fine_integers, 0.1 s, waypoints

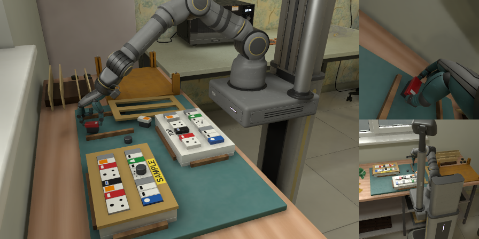R 652 41 862, 0 0 -100, 96 -29 0, 24, tips 13 13 105, 13 63 105, 6 37 57. Base. Camera 681 949 1321, -30 -83 -46, -94 34 0
65163,4124,86200,25192,18697,11,2429,1271,1282,10461,1299,6284,10525,555,3658,5729,0,0,0

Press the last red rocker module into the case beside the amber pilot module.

65029,4179,88112,23815,20421,14,1026,1366,2943,10164,1460,4727,10157,554,3657,5619,-2,-65,-2
